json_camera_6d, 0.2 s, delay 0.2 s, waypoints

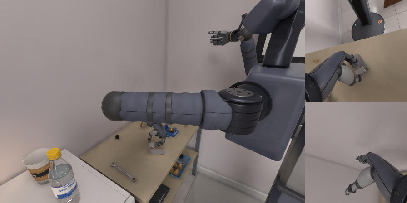R 394 -444 1000, -87 -25 44, 47 -10 88, 96, tips 15 -12 123, 21 106 124, 4 106 125, -13 107 122, -28 104 102. L 5 229 835, -42 79 45, -90 -42 -11, 28, tips 15 -25 125, 24 -68 125, 6 -68 125, -10 -40 66, -21 -39 59. Base. Camera 603, -1 -92 -39
{"right": {"position": [0.394, -0.444, 1.000], "rotation": [0.174, -0.965, -0.198, 0.469, -0.096, 0.878], "gripper": 0.096, "thumb": [0.015, -0.012, 0.123], "index": [0.021, 0.106, 0.124], "middle": [0.004, 0.106, 0.125], "ring": [-0.013, 0.107, 0.122], "little": [-0.028, 0.104, 0.102]}, "left": {"position": [0.005, 0.229, 0.835], "rotation": [-0.100, 0.452, -0.886, -0.902, -0.416, -0.111], "gripper": 0.028, "thumb": [0.015, -0.025, 0.125], "index": [0.024, -0.068, 0.125], "middle": [0.006, -0.068, 0.125], "ring": [-0.010, -0.040, 0.066], "little": [-0.021, -0.039, 0.059]}, "base": [0.000, 0.000, 0.000]}

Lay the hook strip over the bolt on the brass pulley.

{"right": {"position": [0.395, -0.444, 0.999], "rotation": [0.174, -0.965, -0.198, 0.469, -0.096, 0.878], "gripper": 0.096, "thumb": [0.015, -0.012, 0.123], "index": [0.021, 0.106, 0.124], "middle": [0.004, 0.106, 0.125], "ring": [-0.013, 0.107, 0.122], "little": [-0.028, 0.104, 0.102]}, "left": {"position": [-0.008, 0.247, 0.845], "rotation": [-0.099, 0.462, -0.882, -0.904, -0.413, -0.114], "gripper": 0.028, "thumb": [0.015, -0.025, 0.125], "index": [0.024, -0.068, 0.125], "middle": [0.006, -0.068, 0.125], "ring": [-0.010, -0.039, 0.066], "little": [-0.021, -0.039, 0.059]}, "base": [0.000, 0.000, -0.001]}
